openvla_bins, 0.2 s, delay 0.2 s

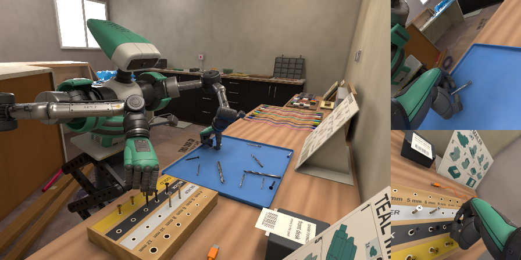R -121 157 580, -10 98 19, 43 21 -88, 0, tips 18 36 106, 19 52 108, 7 44 66, -10 41 59, -22 41 54. L 79 86 1080, 2 93 36, 56 29 -78, 6, tips 17 -31 106, 18 -62 108, 6 -43 74, -10 -40 65, -21 -39 59. Base. Camera 426, 4 -95 -32

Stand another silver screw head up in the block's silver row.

127 133 130 128 128 128 0 128 128 128 128 128 128 128 128 128 128 128 128 128 128 128 128 128 128 128 128 128 19 128 129 128 128 128 128 128 128 128 128 128 128 128 128 128 128 128 128
